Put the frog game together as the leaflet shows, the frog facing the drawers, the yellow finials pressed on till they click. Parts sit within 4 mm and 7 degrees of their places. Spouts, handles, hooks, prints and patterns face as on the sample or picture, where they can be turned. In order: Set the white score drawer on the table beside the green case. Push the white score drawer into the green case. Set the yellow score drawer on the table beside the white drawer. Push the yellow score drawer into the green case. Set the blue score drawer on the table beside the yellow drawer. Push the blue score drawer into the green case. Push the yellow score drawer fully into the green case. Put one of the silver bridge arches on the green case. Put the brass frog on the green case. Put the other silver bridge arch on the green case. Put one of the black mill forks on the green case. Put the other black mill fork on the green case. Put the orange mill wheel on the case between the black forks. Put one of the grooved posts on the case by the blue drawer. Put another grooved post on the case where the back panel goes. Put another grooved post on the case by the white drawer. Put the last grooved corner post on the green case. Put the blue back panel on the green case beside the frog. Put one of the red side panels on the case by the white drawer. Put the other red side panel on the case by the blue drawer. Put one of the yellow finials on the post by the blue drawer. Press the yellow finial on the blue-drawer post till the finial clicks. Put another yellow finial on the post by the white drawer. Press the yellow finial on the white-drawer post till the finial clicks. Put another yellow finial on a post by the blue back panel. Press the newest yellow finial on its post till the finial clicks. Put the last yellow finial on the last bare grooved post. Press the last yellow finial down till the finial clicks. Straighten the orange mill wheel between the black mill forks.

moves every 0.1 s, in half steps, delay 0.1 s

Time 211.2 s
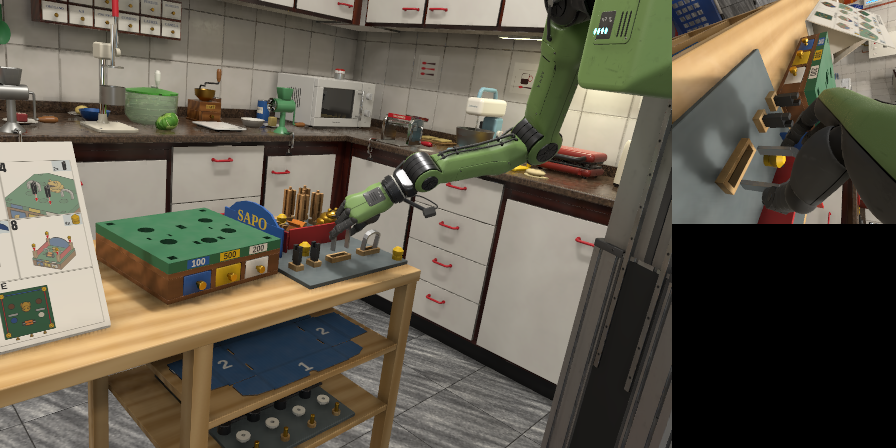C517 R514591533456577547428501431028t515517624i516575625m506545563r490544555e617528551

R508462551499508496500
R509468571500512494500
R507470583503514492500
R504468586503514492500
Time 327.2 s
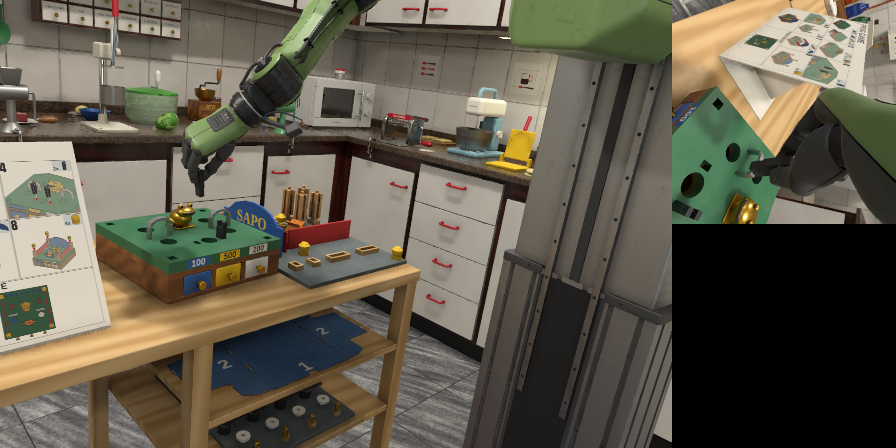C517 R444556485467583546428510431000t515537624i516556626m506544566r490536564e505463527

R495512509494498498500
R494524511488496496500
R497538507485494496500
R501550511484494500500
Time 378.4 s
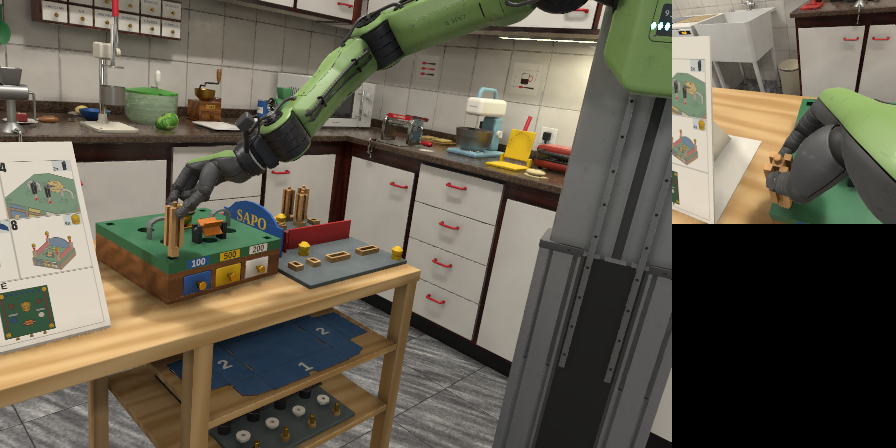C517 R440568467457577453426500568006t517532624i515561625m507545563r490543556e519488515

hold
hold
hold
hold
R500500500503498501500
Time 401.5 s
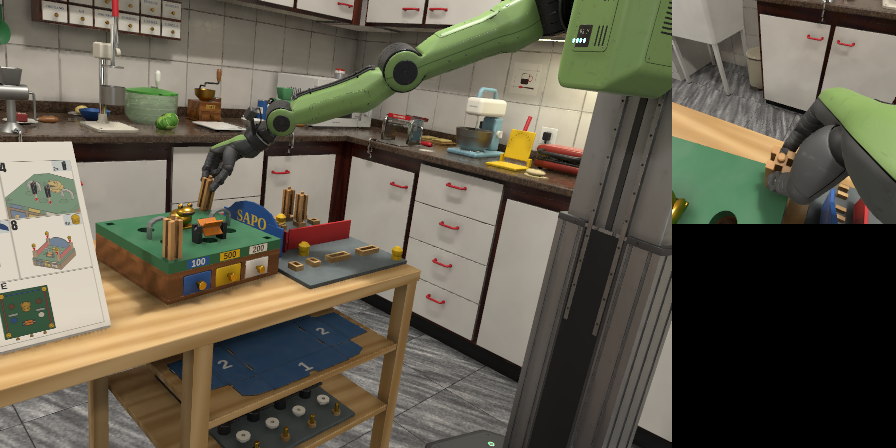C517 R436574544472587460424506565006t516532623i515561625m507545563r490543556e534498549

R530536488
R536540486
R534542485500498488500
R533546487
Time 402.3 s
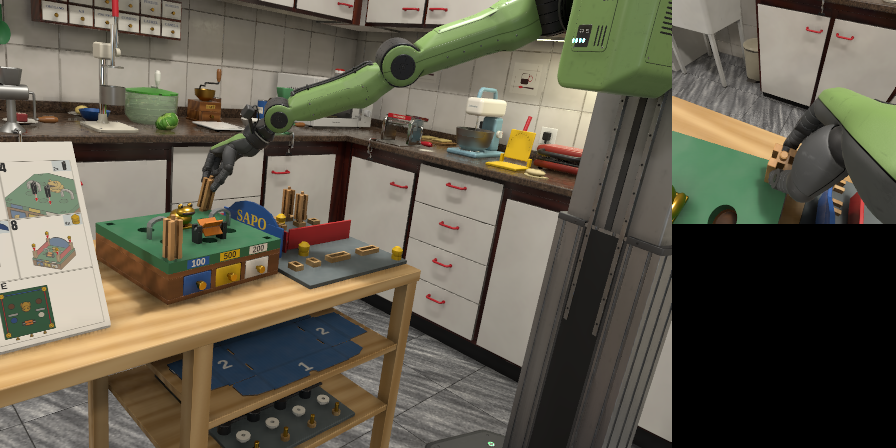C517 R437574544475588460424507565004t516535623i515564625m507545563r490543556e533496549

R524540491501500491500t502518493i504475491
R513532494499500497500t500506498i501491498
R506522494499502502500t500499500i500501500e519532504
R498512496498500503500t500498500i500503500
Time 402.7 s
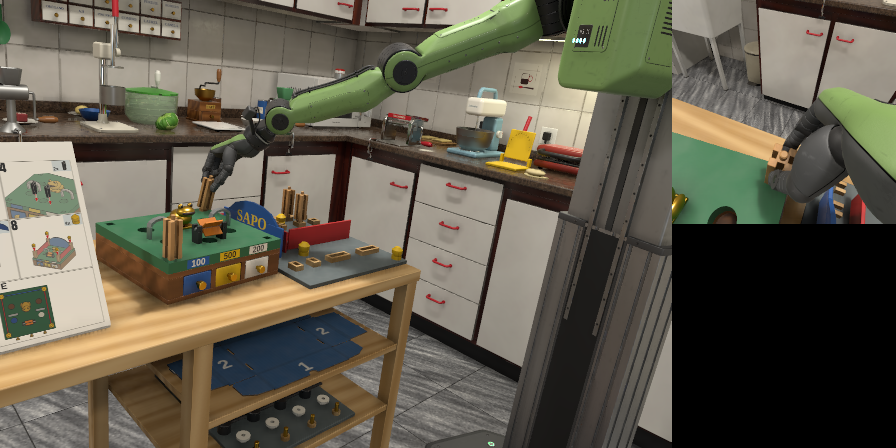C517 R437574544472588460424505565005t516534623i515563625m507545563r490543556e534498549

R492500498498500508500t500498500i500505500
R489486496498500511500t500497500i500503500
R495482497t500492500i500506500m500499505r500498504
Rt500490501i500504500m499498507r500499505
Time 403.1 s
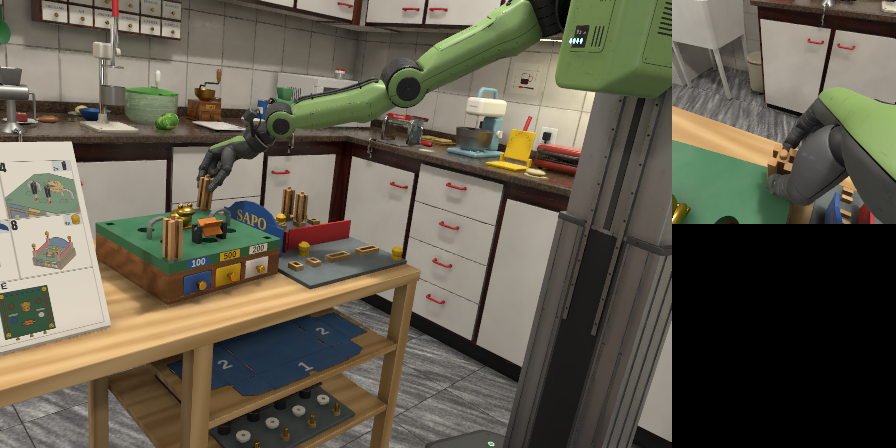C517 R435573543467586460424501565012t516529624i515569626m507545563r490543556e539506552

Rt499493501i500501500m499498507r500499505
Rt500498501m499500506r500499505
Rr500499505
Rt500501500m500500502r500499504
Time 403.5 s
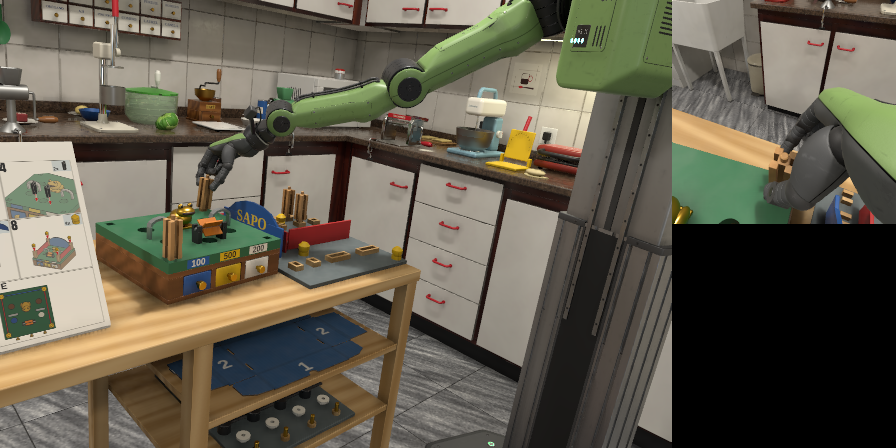C517 R435573543467586460424501565021t515522625i515572626m506543572r490541563e539506552

Rm500501502
R500492500
R500484500
R500472500502502501500
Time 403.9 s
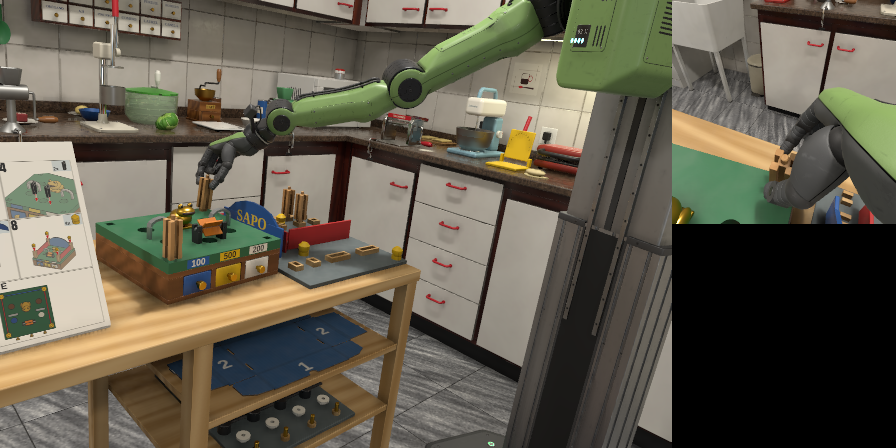C517 R435571543467585460424501565020t515522625i515572626m506544574r490540566e539506552

R500462500503500502500
R503466499508494502500
R502478497515486502500
R499490497522478501500
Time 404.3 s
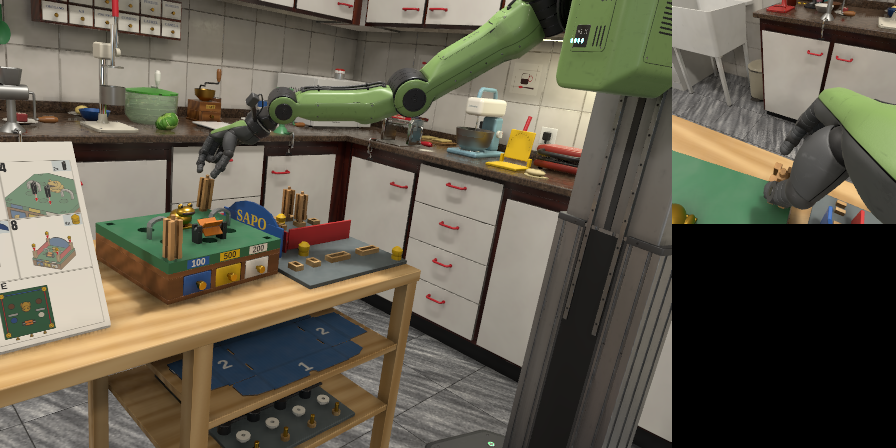C517 R435565543467587463422497563020t515522625i515572626m506544574r490540566e543511555

R499496497524476502500
R501498498524476502500
R503498499524478502500
R501496498524478502500
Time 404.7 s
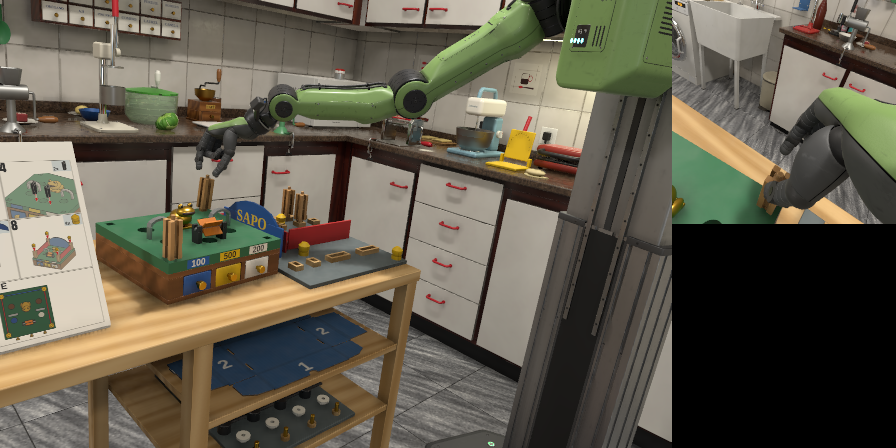C517 R435564544472592474413486547020t515522625i515572626m506544574r490540566e543511555

R501496498524478502500
R499496497524478502500
R500498500521480503500
R500498500520482502500
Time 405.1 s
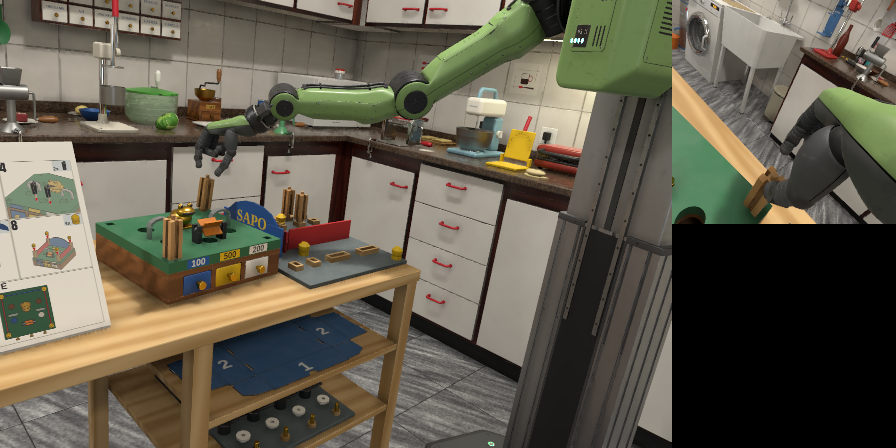C517 R435563544473595486407478528020t515522625i515572626m506544574r490540566e543512556

R500498500518484501500
R498496499515488502500
R500498500511490502500
R500498500506494501500
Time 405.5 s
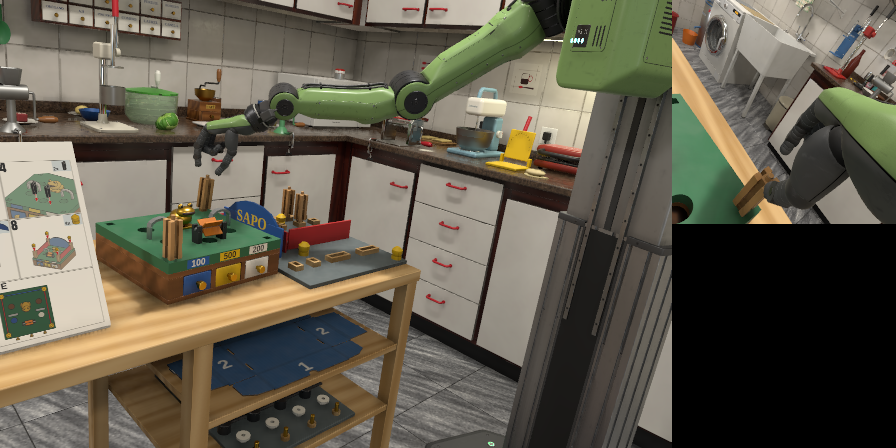C517 R435563544473596495405474515020t515522625i515572626m506544574r490540566e544512556

hold
R500500500
hold
Ri500501500
Rt515507500i500511500m500499504r500500501
Rt540525492i500535496m499509530r500499516
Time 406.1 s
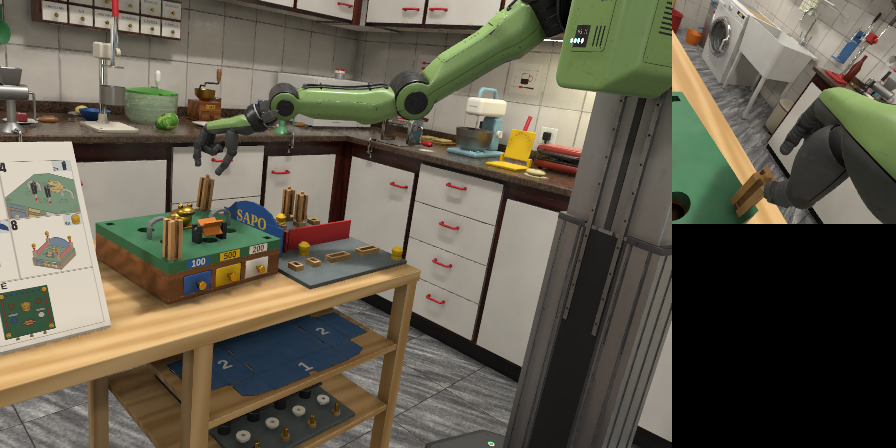C517 R435563545473596496404473513020t515522625i515572626m506544574r490540566e544512556

Rt550545477i506552486m497551551r497525548
Rt535559461i510556473m498596531r493577547
Rt501560455i508532481m500594498r493598516
Rt486539470i506514489r496574486
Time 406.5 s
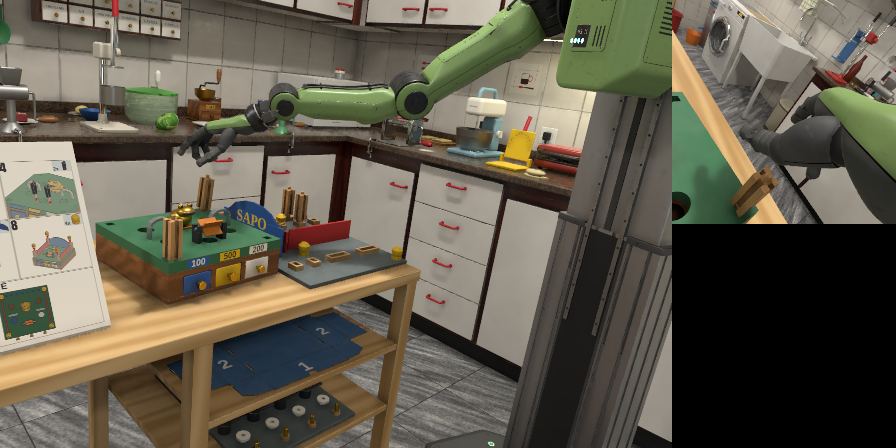C517 R435563544473596496404473513030t569565604i520625613m503593627r487566616e544512556

Rt490516488i503505495m501517487
Rt497500501i498493506m500500499r500510491
Rt499486510i491464523m499463518r501481512
Rt489472513i491431527m500415505r503434515
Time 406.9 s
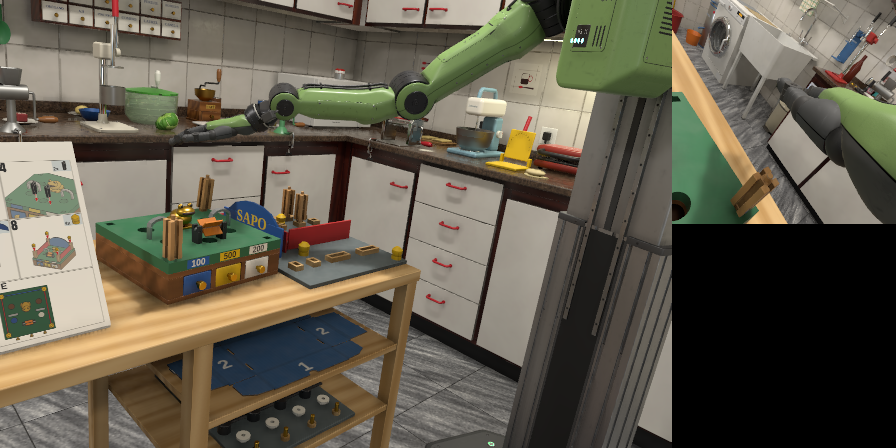C517 R435563544473596496405473513026t559601576i525639602m505647608r483640602e544512556

Rt477460508i496424514m502407470r506405483
Rt469457496i500444501m502439453r506427450
Rt477470493i501474496
Rt485483494i500491498
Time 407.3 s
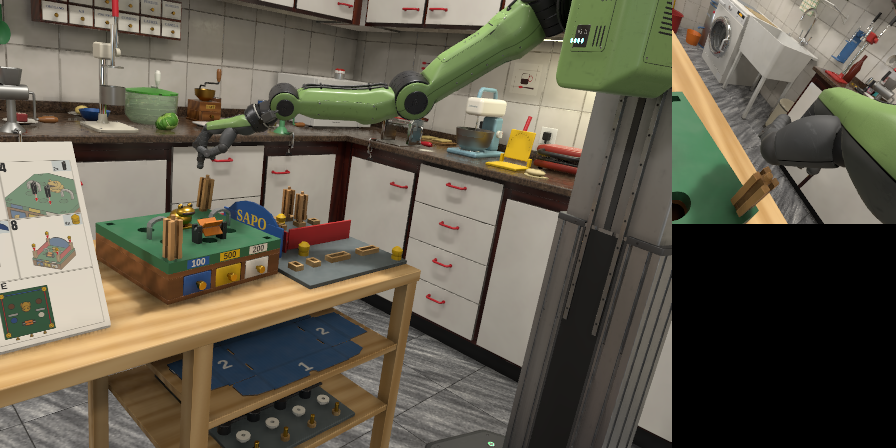C517 R435563544473596496404473513000t536562587i517558627m505547590r489545590e544512556

Rt494496496m500499494r501500494
R500500500t497498499i500497499
R500506500t499498499
R500512500t499498500r500500499
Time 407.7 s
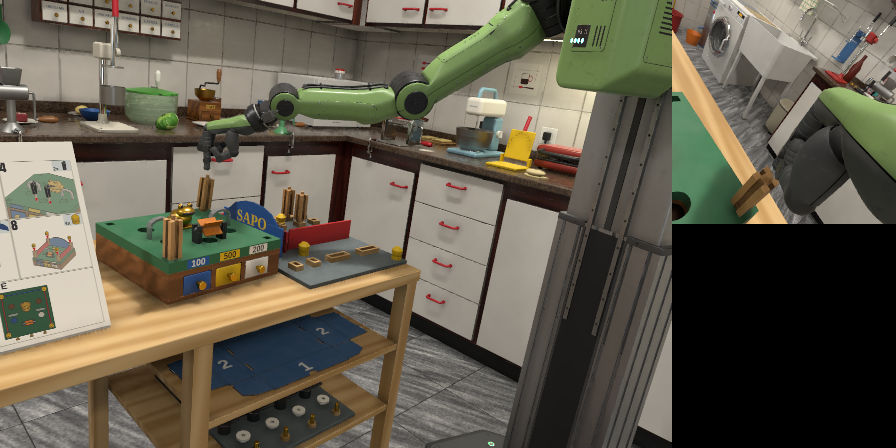C517 R435563544473596496404473513000t522546581i517549625m506543575r490540567e544512556

R503514499
R500512500
R498512499500498500500
R496510500i500499500
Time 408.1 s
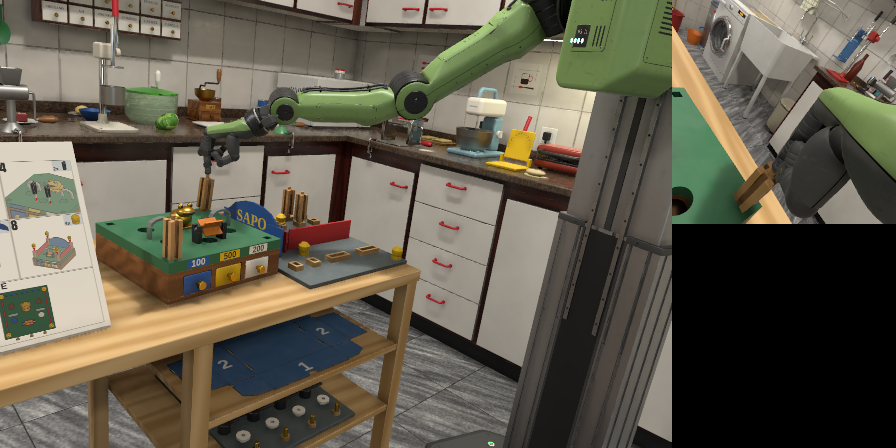C517 R435566545473596496404473513000t521544581i517547624m506543575r490540566e543512555

R494512499501500498500i500499500
R494516499500500496500i500501500
R497528501i499504501
R503538502501498494500i499504502
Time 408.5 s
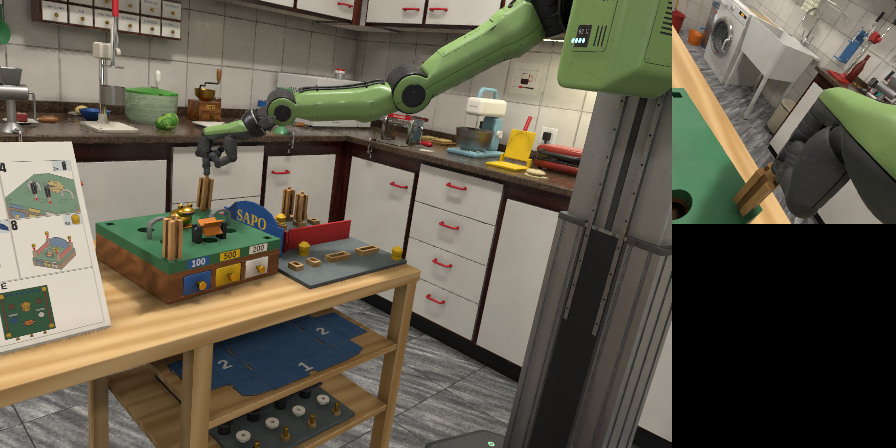C517 R434566544473596496404473512000t521544581i518544623m506543575r490540566e541508553

R507542504
R507540504
Ri499506502
Ri499505502
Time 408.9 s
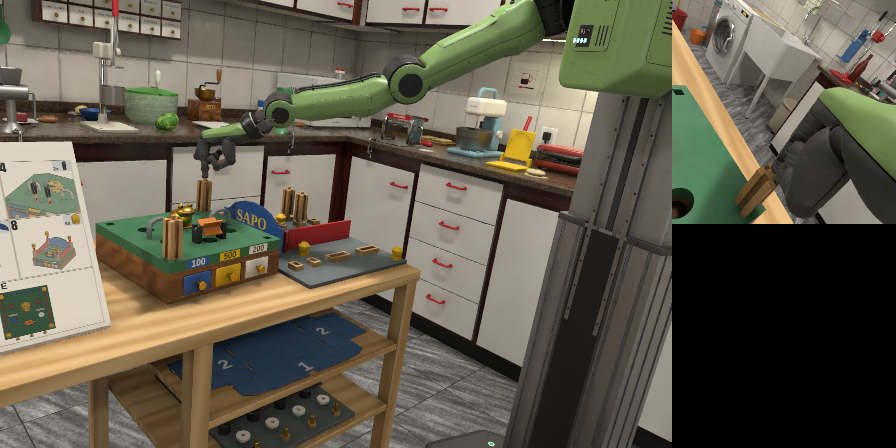C517 R433568544473596495404474511000t521544581i518545623m506543575r490540566e538504551

Ri499506502
Ri499506502
R509532505
R507524504502500497500
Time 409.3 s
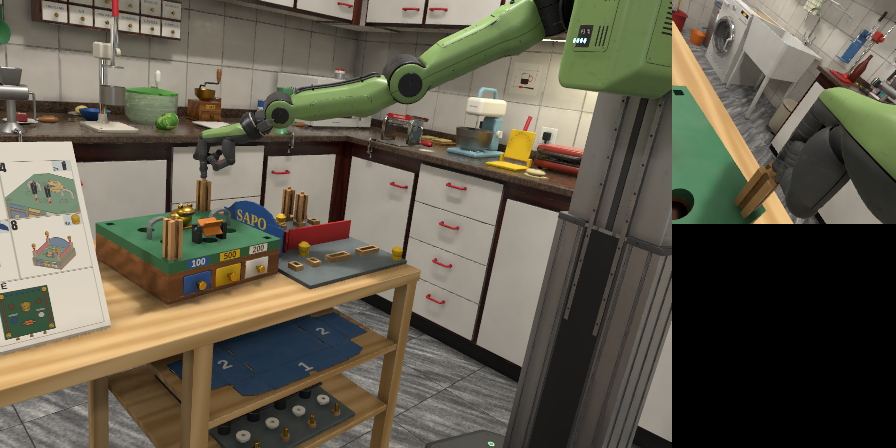C517 R433568544473596495404474511000t521544581i517547624m506543575r490540566e538504551

R505512503501500498500
R501504503500500500500i499505501
R499494502
R500484500500502500500
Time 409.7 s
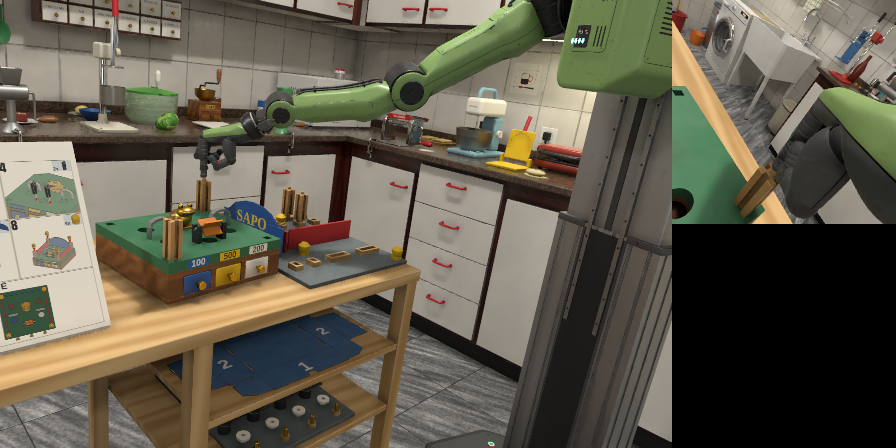C517 R433567544473596496404473511000t521544581i517548625m506543575r490540566e540508553

R502476501
R503482499i500501500
Ri500499500
R500500500i500501500
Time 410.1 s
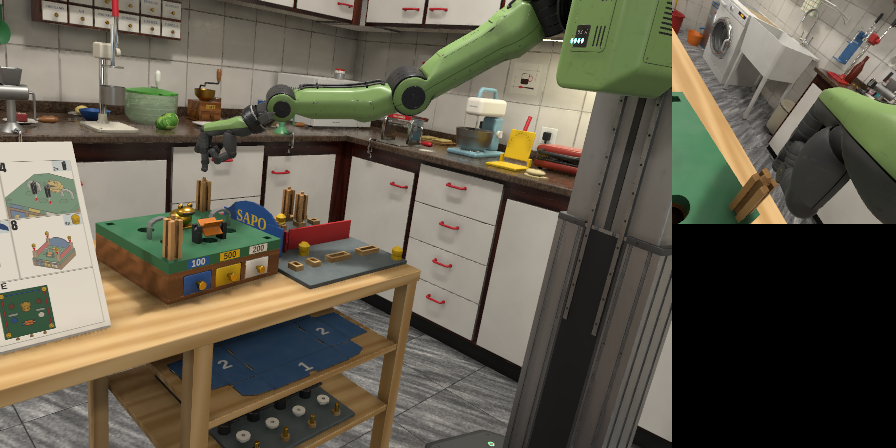C517 R434564544473596496404473512000t521544581i517547624m506543575r490540566e542510554

Ri500501500
Ri500501500
Rt500501508i499509503
Rt498492529i497528505
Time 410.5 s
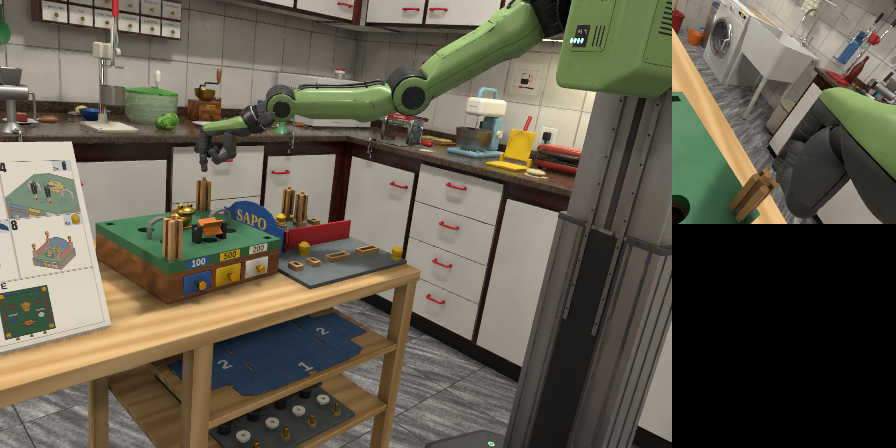C517 R434564544473596496404473512000t521544581i517548624m506543575r490540566e542510554

Rt495468542i497545502
Rt494449533i499546497
Rt496455514
Rt499472499i501515496
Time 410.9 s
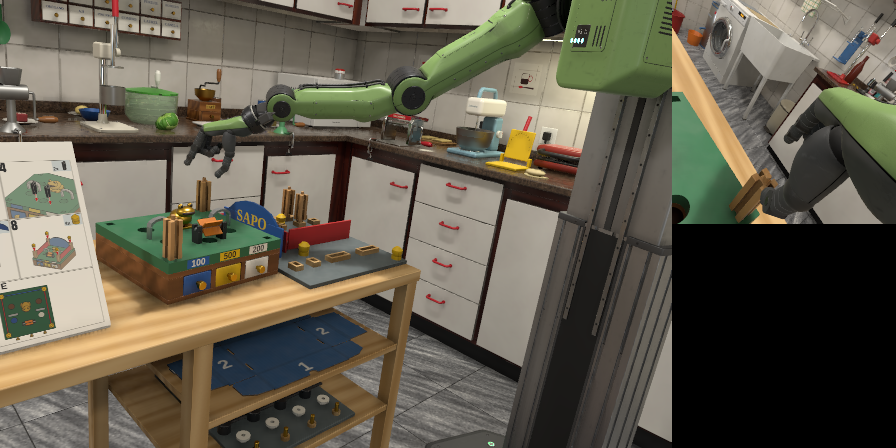C517 R434564544473596496404473512049t516506626i515596627m506543575r490540566e542510554

hold
Rt500495499i500504499
hold
hold
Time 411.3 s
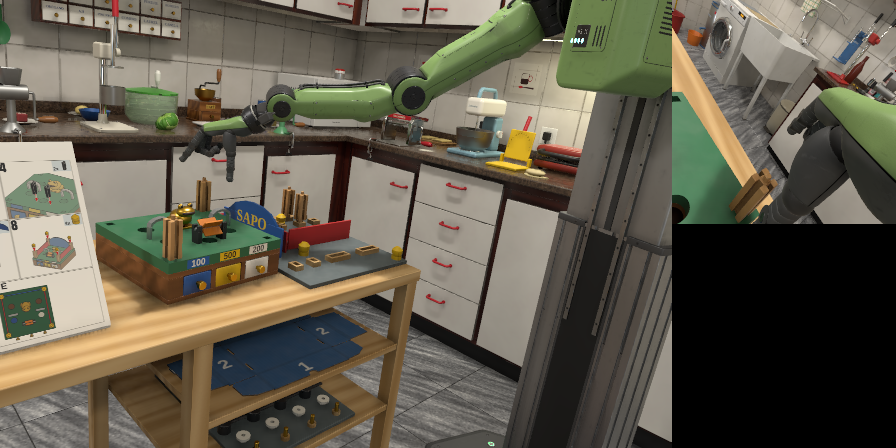C517 R434564544473596496404473512071t515487623i515604624m506543575r490540566e542510554

R505486512502502501500t500511501i500494501
R511476529504504500500t500514502i500484502
R522484557508506498500t500514501i500484501
R532498579513508498500i500488500
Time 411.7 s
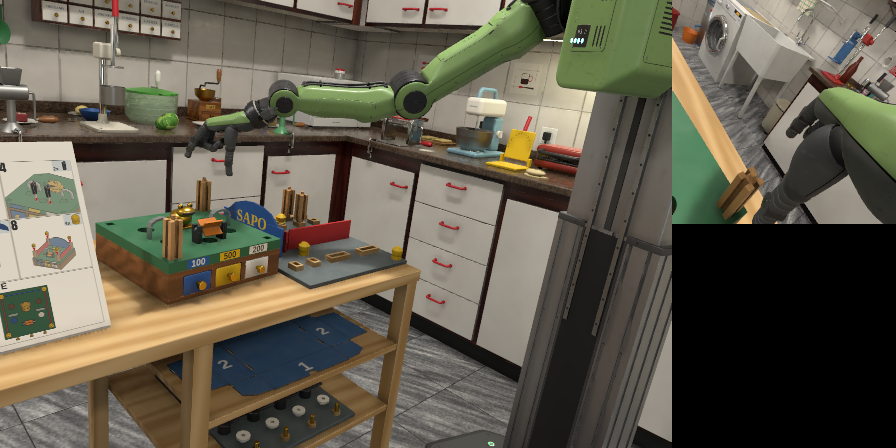C517 R435561549472596499405473513054t515499626i515594626m506543575r490540566e544512557

R541508593514508499500t500505499i500489500
R541512596514508499500t500510499i500488500
R544510595515508497500t500512500i500488500
R545508593517506498500t500511500i500495500
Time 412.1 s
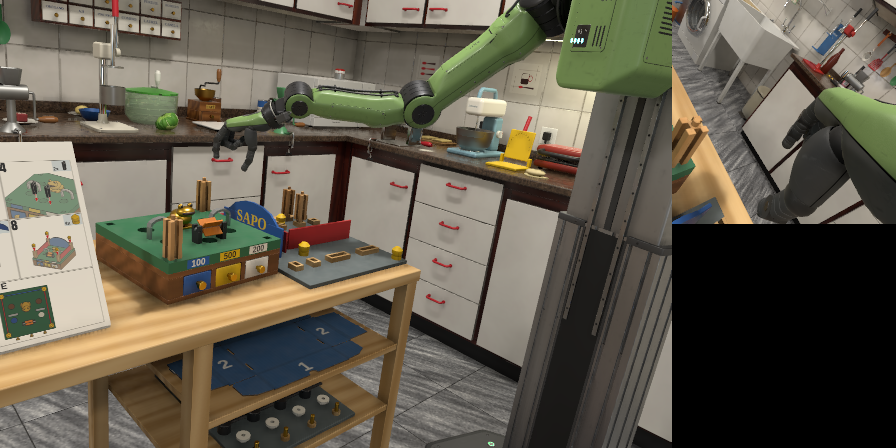C517 R444562569474596511405472516036t515509624i515578626m506543575r490540566e551517570

R547508594516504500500t500499500
R549506594516504500500t500506499i500491498m500500498r500500499
R549504594517504498500t500501500i500497500m500501500r499500500
R550502592517502498500t500504500
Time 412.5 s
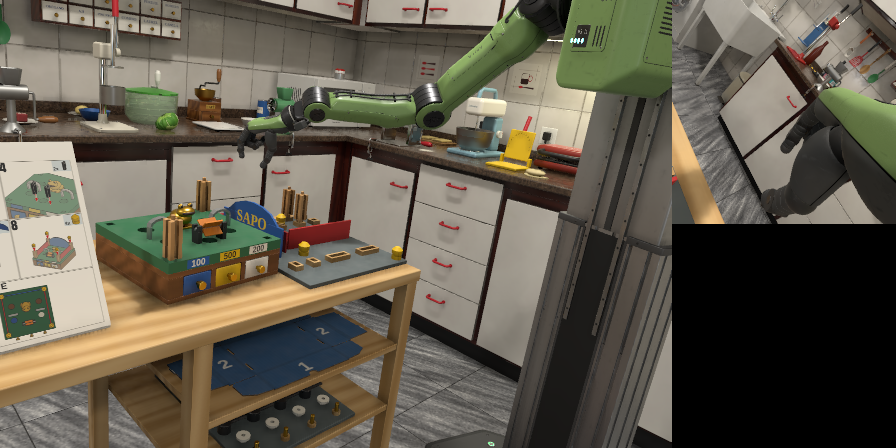C517 R454564590475594523406471516026t515516624i515571625m506543574r490540565e561518586

R551502590517500498500t500503500i500499500m500500501r500500501
R553500591517498498500t501515498i501487497m500500498r500500498
R555498592517498498500t500503500i500501500m501500500r501500500
R556498591517496498500i499505501m500500501
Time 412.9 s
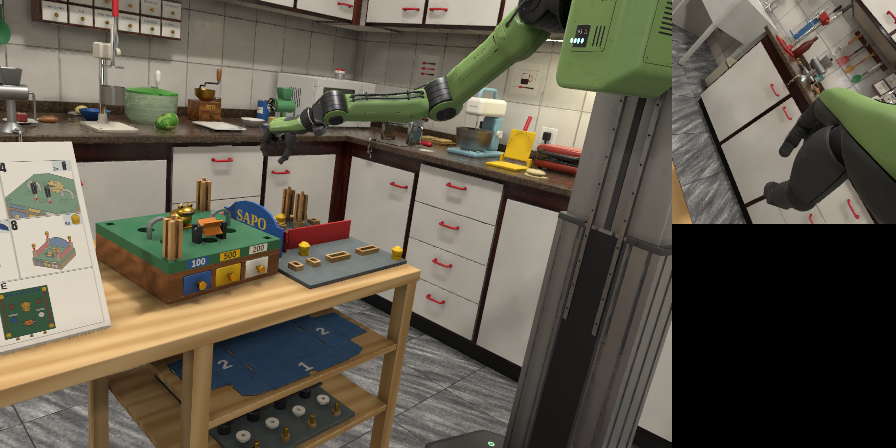C517 R466564610475590535406469512014t516525624i516565624m506543573r490540565e571514602

R555498588515492497500r500500501
R555500588515490495500
R557500589515490490500t500499500
R560502588515488486500
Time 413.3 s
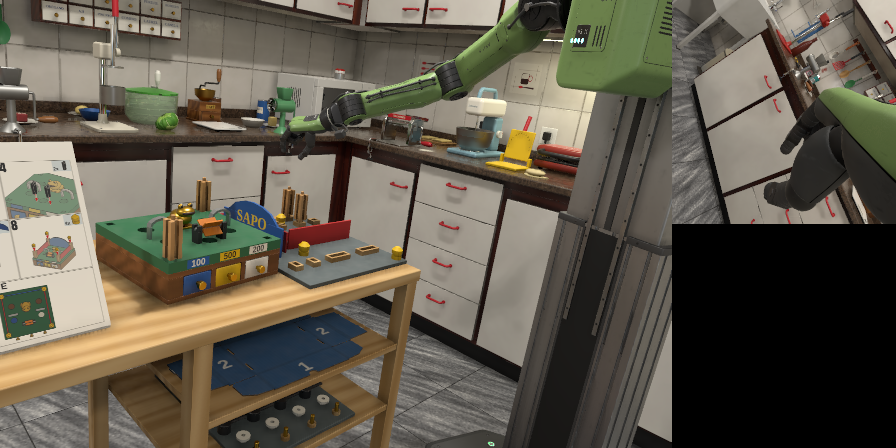C517 R478563630475586544404471503021t515522624i515573625m506543575r490540566e579501617

R560506584516486481500
R561512582518486478500
R559520578519484476500
R556526567518482478500
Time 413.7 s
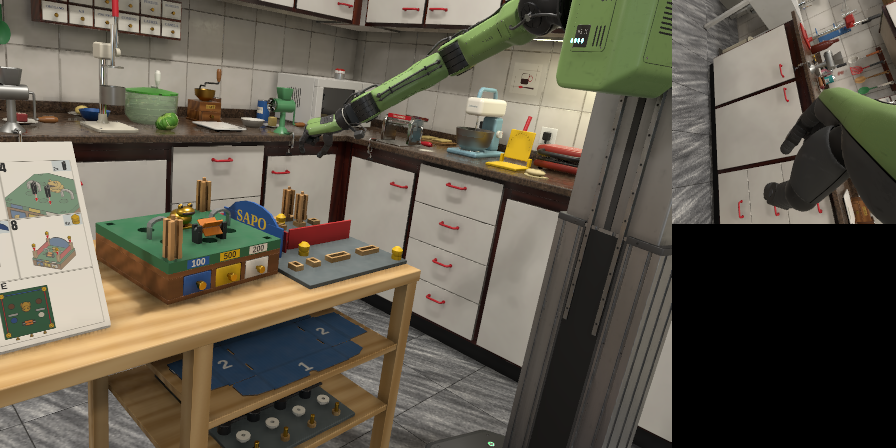C517 R490565649482583553402485489022t515521624i515573625m506543575r490540566e581484626

R548534553516482481500
R540536539515482486500
R530536524511484490500
R520532514507488495500
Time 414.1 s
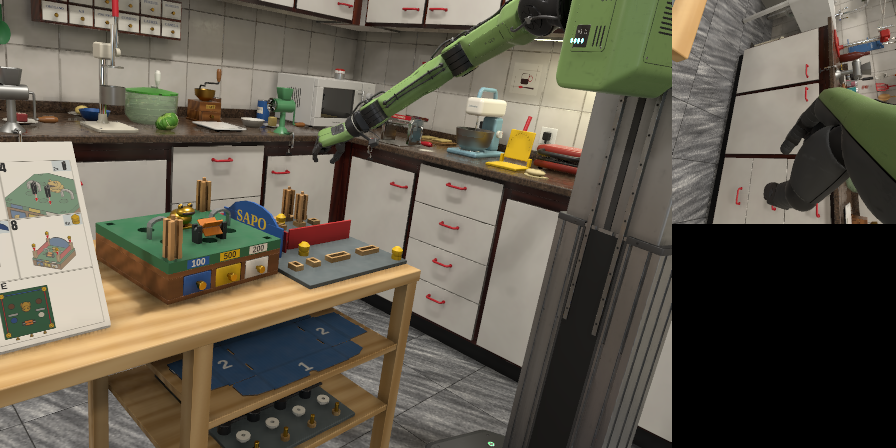C517 R500572660484579560403500475022t515521624i515573625m506543575r490540566e584485627

R510520506
hold
R499500497500500500500
hold
B499500501
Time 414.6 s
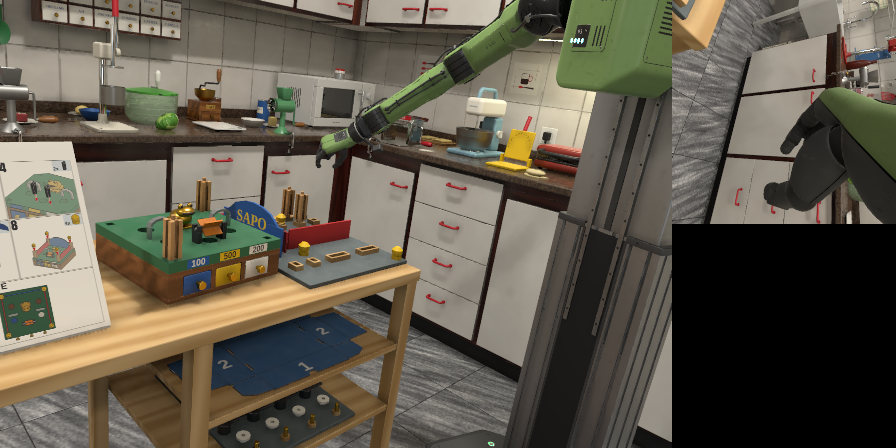C517 R502576662483578561404502471022t515521624i515573625m506543575r490540566e586489626

B496500508
B490500522
R501498498 B482499538
B475499552
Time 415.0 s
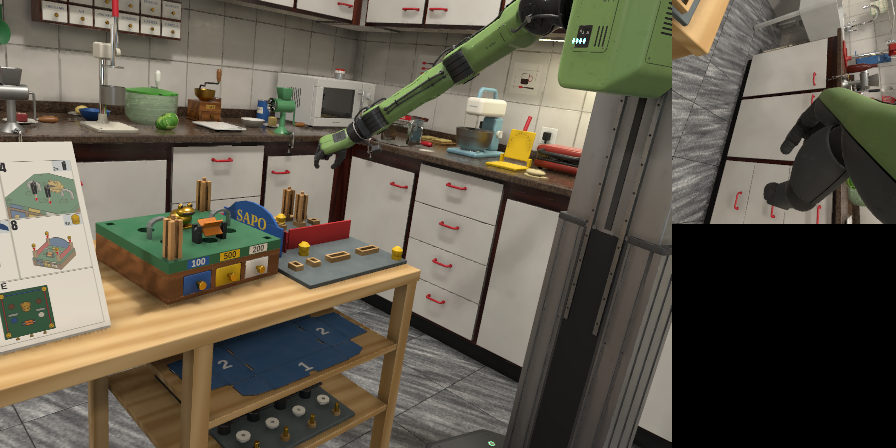C517 R500576659482578560405502468022t515521624i515573625m506543575r490540566e585490625

R501498498 B470498562
R501498498 B467498569
B465498572
B466498571
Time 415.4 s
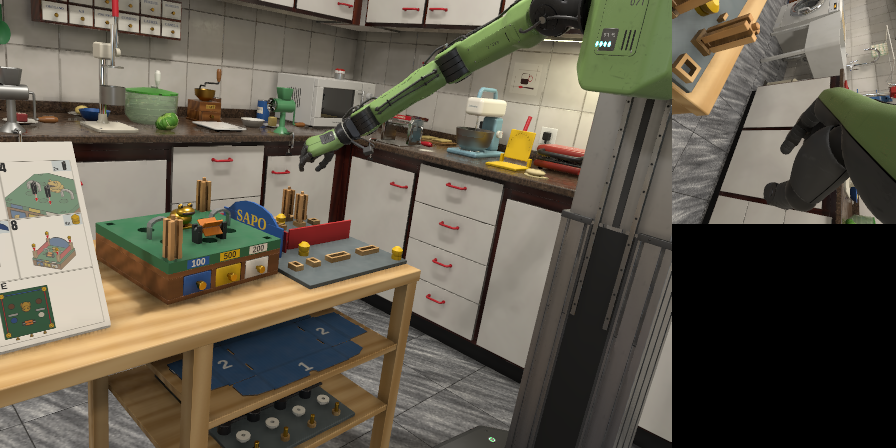C517 R488575637471578556412502452022t515521624i515573625m506543575r490540566e578490620

B468498568
B471498560
B476499548
B483499534
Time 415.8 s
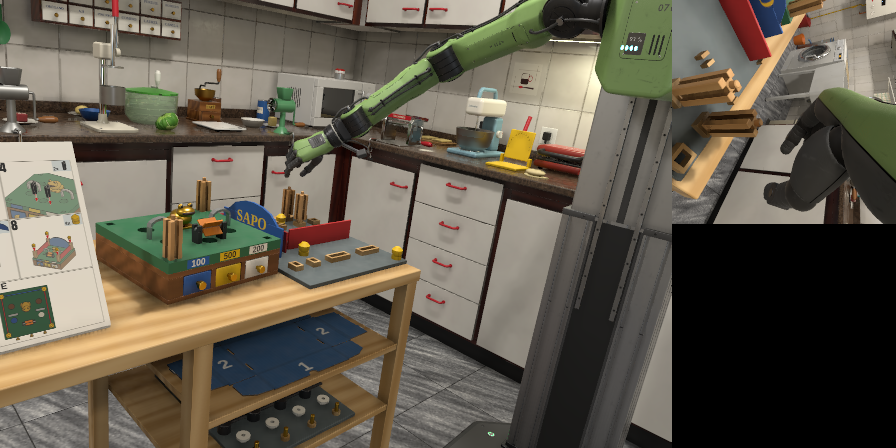C517 R480575610460578549424502435022t515521624i515573625m506543575r490540566e571489612

R499502503 B491499519
hold
R498502501
hold
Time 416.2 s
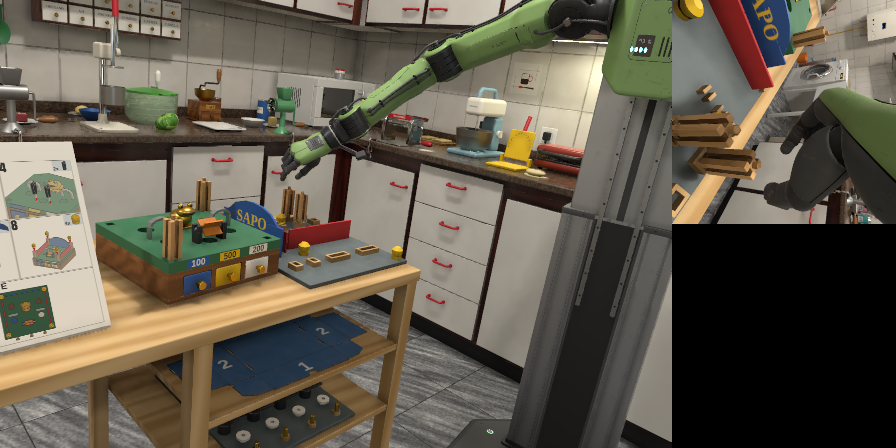C517 R478576601457578546428502430022t515521624i515573625m506543575r490540566e569489609

hold
hold
R503518501499500503500 B500500500
R502538499
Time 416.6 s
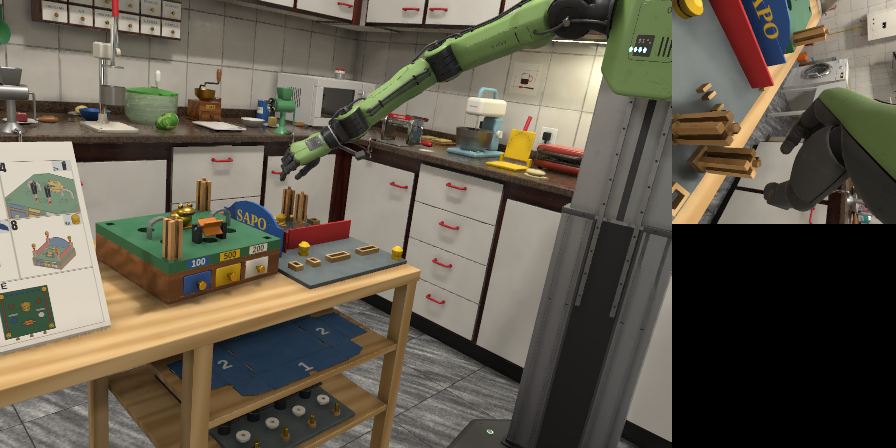C517 R478576602457578546428502430022t515521624i515573625m506543575r490540566e570490609

R502546499500500504500
R501542497
R502534499
R500526500
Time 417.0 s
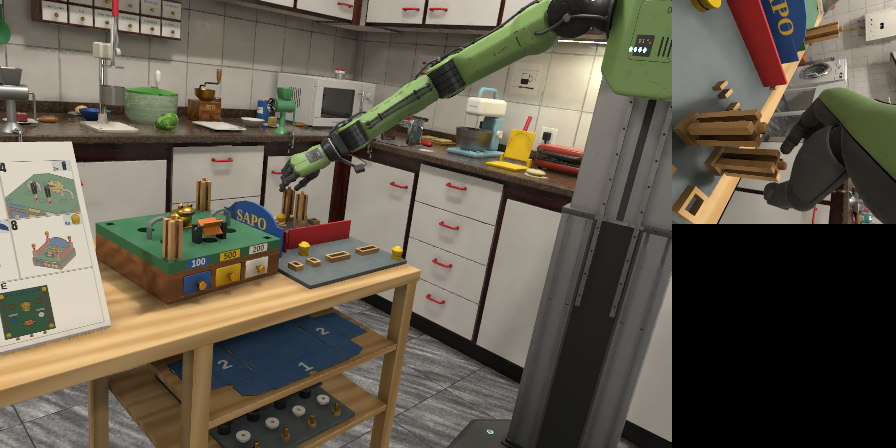C517 R478584602456577546428500431022t515521624i515573625m506543575r490540566e573501604

R500514500501500502500
R499506498
hold
hold
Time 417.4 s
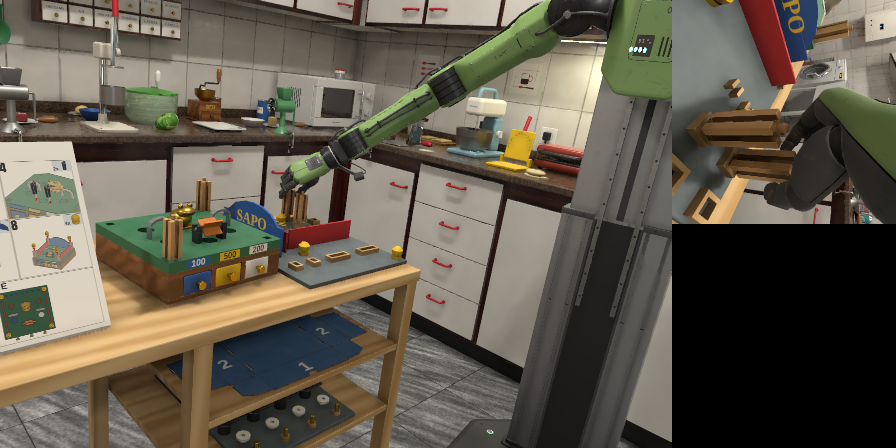C517 R478588602455576546428500430022t515521624i515573625m506543575r490540566e573505601

Rt500504500i500496500
Rt500505500i500495500
Ri500495500
Rt500504500i500494500
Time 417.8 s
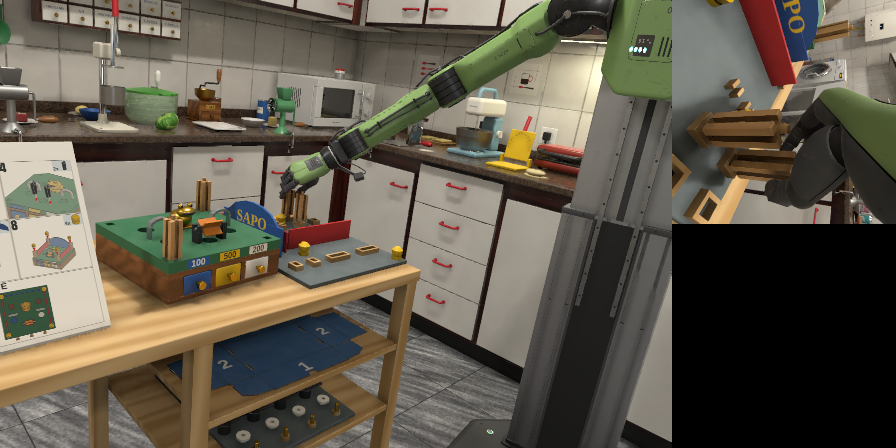C517 R478588602455576546428500430016t515525624i515569626m506543575r490540566e573505601

Rt500503500i500494500
Rt500504500i500494500
Rt500504500i501494500
Rt500501500i500497499
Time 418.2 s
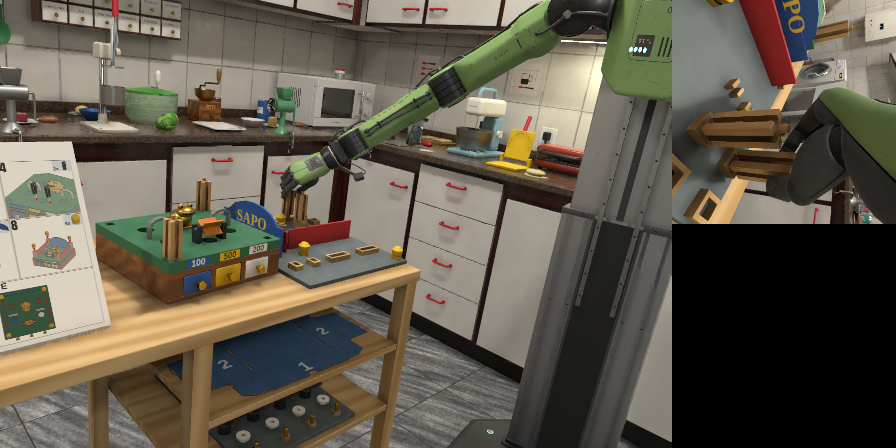C517 R478588602455576546428500430010t515528624i515564626m506543575r490540566e573505601

Rt501511497i502487496m500500498r500500499
Rt502523492i504477491m500500497r500500497
Rt503531487i505471486m500500497
Rm500500497r500500497
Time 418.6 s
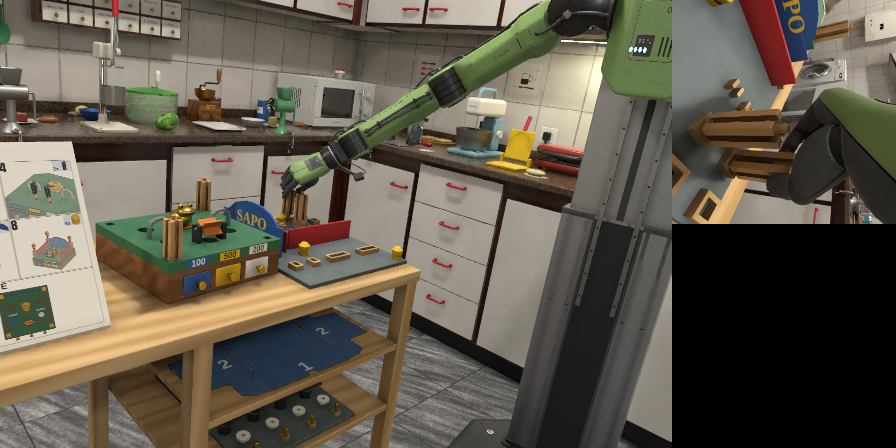C517 R478588602455576546428500430007t516530624i517561625m506543572r490540564e573505601

Rt503530488i504470486m500500497r500500497
Rt503529488m500500497
Ri504471486m500500497r500500497
R500496500
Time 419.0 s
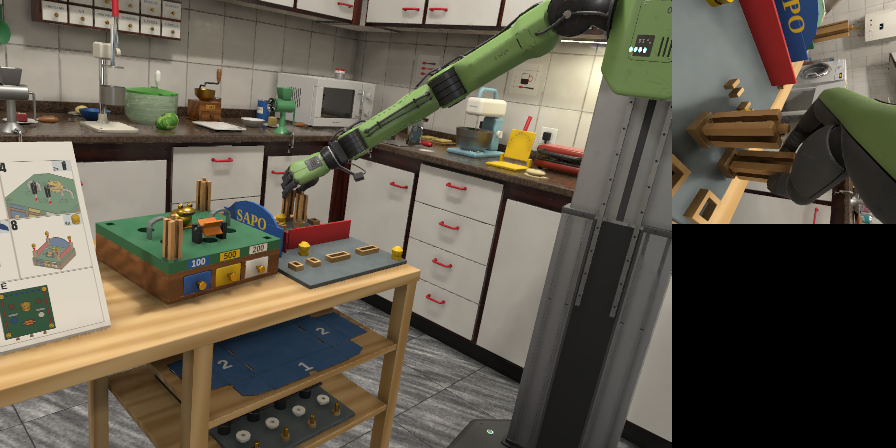C517 R478588602455576546428500430006t515531624i516561625m506544569r490540561e573505601

R500482500499500498500m500500497r500501497
R500464500
R498448494501500497500m500500497r500501498
R495440484501498497500
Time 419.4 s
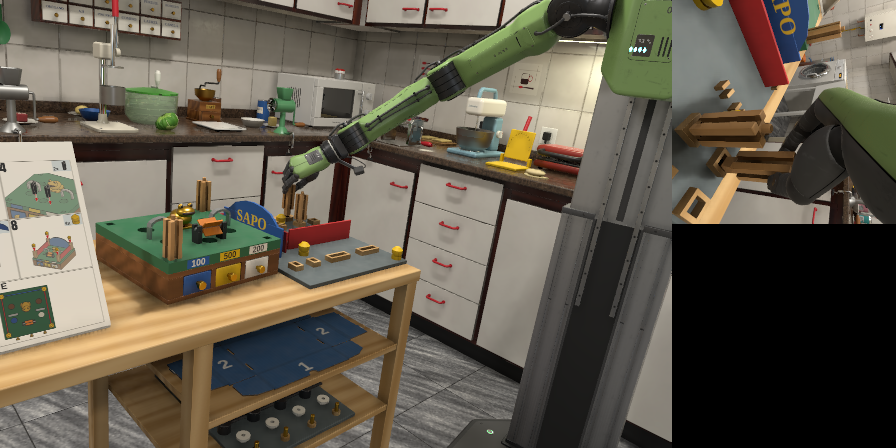C517 R478583602456577546428500431006t515531624i517561625m506544566r490541557e573501604

R486436456500494500500
R479438430499492503500t504529488m500501498r500502499
R479440419499492506500
R484440415499490506500
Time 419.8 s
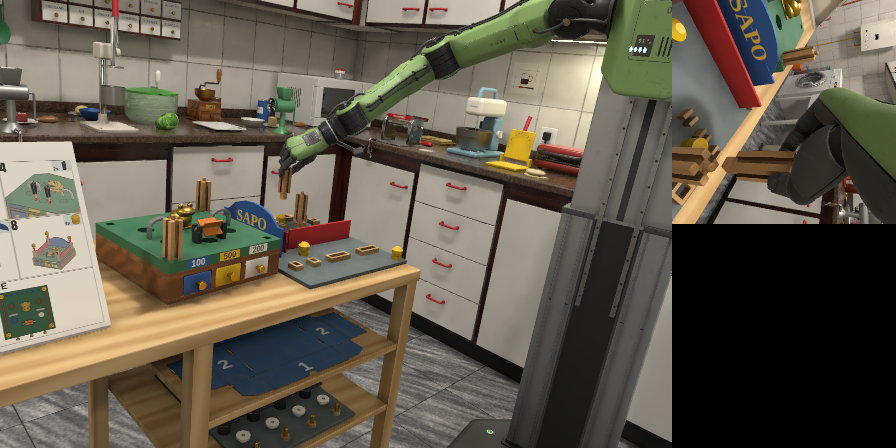C517 R474570591453576544431499427007t515531624i517561625m506544563r490543556e568488608

R493442412499488506500
R501444409499488506500
R508446409499488503500
R516450409499488503500
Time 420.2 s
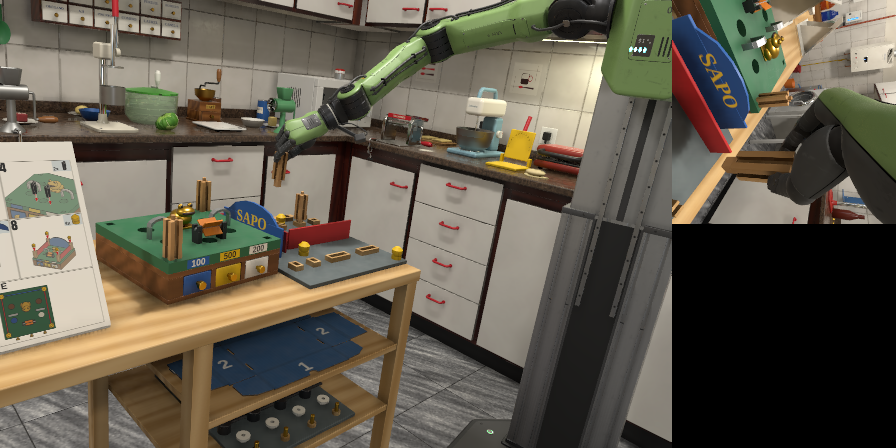C517 R473557571446575539437496422007t515531624i517561625m506545562r490543556e562478606

R525454408499488503500
R533456410499486503500
R540458410498486501500
R549462414500486500500
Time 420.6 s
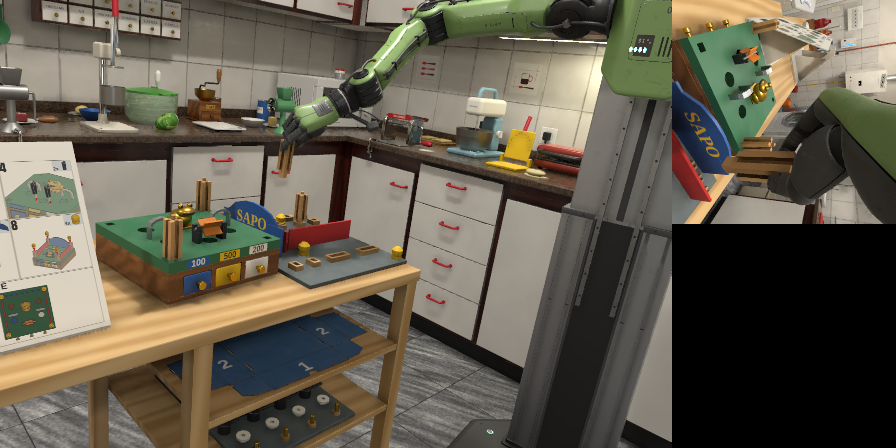C517 R479547551441574534445495416007t515531624i517561625m506545562r490543556e556468602

R557466418500486500500
R564470421499486498500
R570472427501486497500t505529488
R577474432502484496500
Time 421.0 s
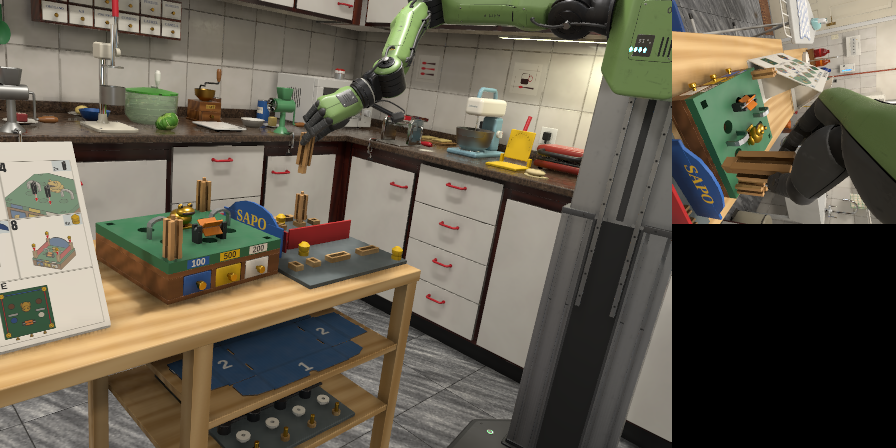C517 R491540534439574527454495411007t515531624i517561625m506545562r490543556e552459597

R581478437502484496500
R584480446501486494500
R581484456501488494500
R576486466501488494500
